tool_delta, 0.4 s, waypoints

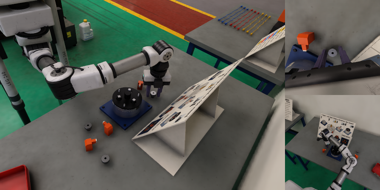R 119 595 605, 1 100 0, 99 -1 12, 39. Base. Camera 1467, 8 71 70, 99 -12 0

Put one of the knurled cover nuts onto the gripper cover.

R500500500500500500475 B500500500
